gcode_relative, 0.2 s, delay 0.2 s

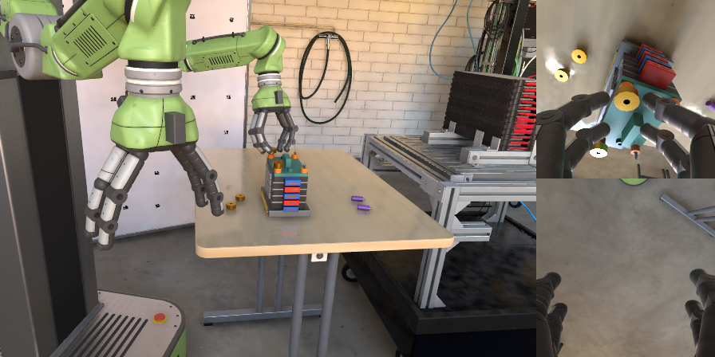R 411 -423 885, 0 0 -100, 61 79 0, 126, tips 18 -74 147, 18 74 147, -18 74 147, -18 -74 147. L 474 123 839, 17 -23 -96, 79 61 0, 33, tips 19 24 147, 18 -24 147, -18 -24 147, -18 24 147. Base. Camera 606 -846 1099, -14 93 -33, 98 17 5

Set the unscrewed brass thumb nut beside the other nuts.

T2 G91 G1 X-6.6 Y0.7 Z-0.1 A0.0 B-0.1 C-25.6 S32.5
